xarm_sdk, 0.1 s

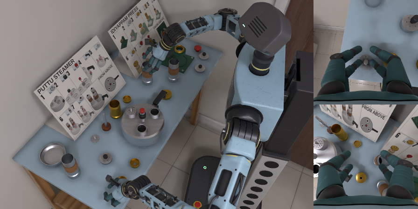R 510 -203 961, 54 16 -83, 28 -96 0, 65, tips 19 -41 131, 19 41 131, -19 41 131, -19 -41 131. L 497 378 795, 60 -9 -80, -15 -99 0, 16, tips 19 16 131, 19 -16 131, -19 -17 131, -19 17 131. Base. Camera 187 820 2022, 16 -59 -79, -96 -26 0
right.set_servo_cartesian([510.2, -203.1, 961.2, -179.8, -34.4, 16.3])
right.set_gripper_position(496)
right.move_thumb(18.7, -40.8, 130.8)
right.move_index(18.6, 40.6, 131.4)
right.move_middle(-18.6, 40.7, 131.2)
right.move_ring(-18.6, -40.7, 130.9)
left.set_servo_cartesian([497.0, 378.2, 795.1, -179.8, -37.2, -8.5])
left.set_gripper_position(122)
left.move_thumb(18.6, 16.4, 131.1)
left.move_index(18.6, -15.8, 131.3)
left.move_middle(-18.6, -16.8, 130.9)
left.move_ring(-18.6, 16.8, 131.0)
base.move(0.0, 0.0, 0.0)

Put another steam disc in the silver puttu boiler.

right.set_servo_cartesian([510.3, -203.1, 961.2, -179.7, -34.4, 16.3])
right.move_thumb(18.7, -40.9, 131.2)
right.move_ring(-18.6, -41.1, 131.4)
left.set_servo_cartesian([496.9, 378.4, 791.4, -179.6, -37.2, -8.5])
left.set_gripper_position(44)
left.move_thumb(18.6, 11.3, 131.1)
left.move_index(18.6, -9.7, 131.3)
left.move_middle(-18.6, -11.7, 130.9)
left.move_ring(-18.6, 11.7, 131.0)
